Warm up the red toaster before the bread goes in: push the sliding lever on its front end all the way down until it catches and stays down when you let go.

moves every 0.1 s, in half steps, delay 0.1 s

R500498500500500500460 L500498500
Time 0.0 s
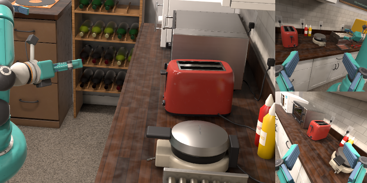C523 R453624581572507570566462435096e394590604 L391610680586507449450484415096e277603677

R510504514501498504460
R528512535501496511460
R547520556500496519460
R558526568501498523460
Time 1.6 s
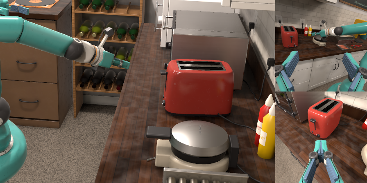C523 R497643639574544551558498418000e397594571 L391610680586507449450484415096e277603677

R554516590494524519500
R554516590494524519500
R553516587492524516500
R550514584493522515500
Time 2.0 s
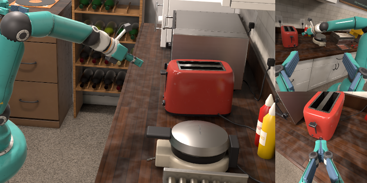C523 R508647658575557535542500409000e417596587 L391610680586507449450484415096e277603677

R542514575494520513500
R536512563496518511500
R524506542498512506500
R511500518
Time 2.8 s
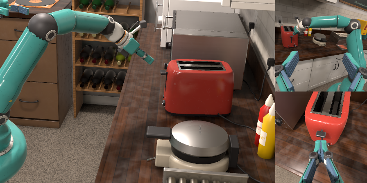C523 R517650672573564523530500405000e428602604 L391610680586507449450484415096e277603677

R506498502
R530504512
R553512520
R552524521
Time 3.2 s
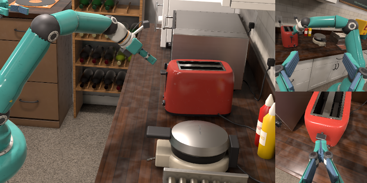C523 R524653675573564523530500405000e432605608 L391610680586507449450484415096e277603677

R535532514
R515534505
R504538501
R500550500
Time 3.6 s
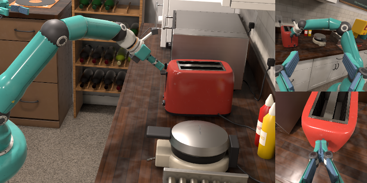C523 R527660676573564523530500405000e436609611 L391610680586507449450484415096e277603677

R500560500
R500562500
R498558499
R498550499499500502500
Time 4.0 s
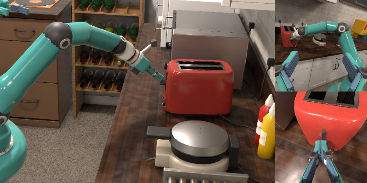C523 R528674676573564523530500405000e439611612 L391610680586507449450484415096e277603677

R498540499
R500518500
hold
R498502499
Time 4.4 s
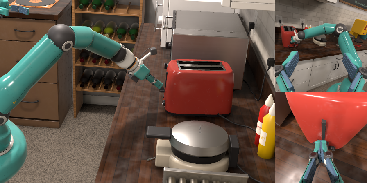C523 R528678676573564523530500405000e441613613 L390610680586507449450484415096e277603677

hold
hold
R492480497499500502540
R485454495499500502540
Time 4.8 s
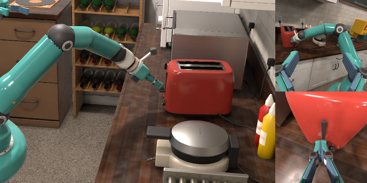C523 R527676676573564523530500405000e440612613 L391610680586507449450484415096e277603677

R468428489500500500540
R449416483500500500540
R434418478500500500540
R428426476500500500540
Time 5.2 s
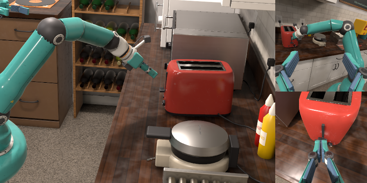C523 R515659672573564523530500405017e431604606 L391610680586507449450484415096e277603677

R435442479500500500540
R447458482500500500540
R470478490499500502540
R491492497499500502540
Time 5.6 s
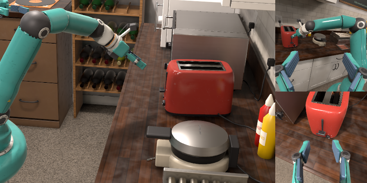C523 R506652669573564524531500405066e422598598 L390610680586507449450484415096e277603677

R500500500500500500530
R500500500500500500500
hold
R500496500
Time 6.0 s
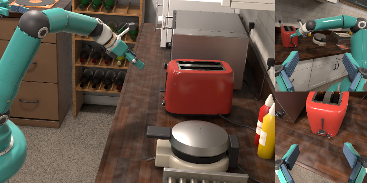C523 R506652669573564524531500405096e422598598 L391610680586507449450484415096e277603677

hold
R500498500
hold
hold
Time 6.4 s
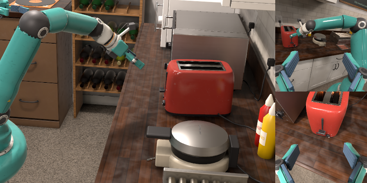C523 R506652669573564524531500405096e422598598 L391610680586507449450484415096e277603677

hold
hold
hold
hold
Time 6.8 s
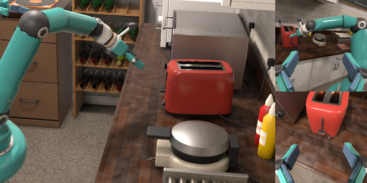C523 R506652669573564524531500405096e422598598 L391610680586507449450484415096e277603677

hold
hold
hold
hold
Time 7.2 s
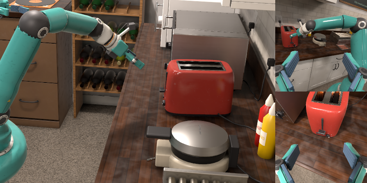C523 R506652669573564524531500405096e422598598 L391610680586507449450484415096e277603677

done
